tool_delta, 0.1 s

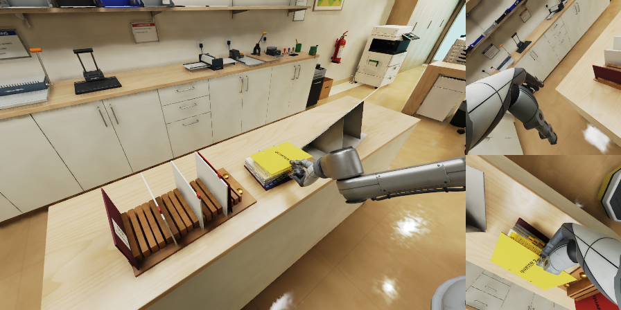R 229 488 565, -47 20 86, 10 98 -17, 0, tips 18 45 133, 18 56 135, 7 49 68, -11 47 61. L -574 208 158, 0 100 0, 25 0 -97, 104, tips 9 10 133, 25 -112 135, 6 -113 135, -11 -113 131. Base. Head -14 38. Camera 586, 0 62 79, 100 0 0

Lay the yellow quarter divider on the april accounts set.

R500500507501500500500t504538478i509459472m500500500r500500500 B500500500
